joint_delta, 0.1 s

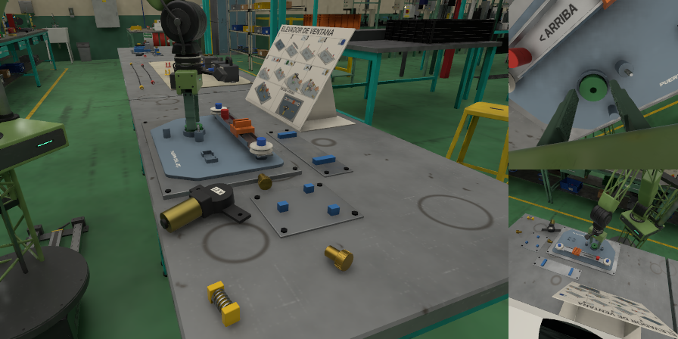R joints -14 30 118 0 32 -7, 711 166 44, 0 0 -100, 37 -93 0, 55. Torso joints 561. Base. Camera 1150 -559 301, -32 85 -42, 94 35 -1

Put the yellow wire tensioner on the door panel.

R505482487500530493500 B500500500
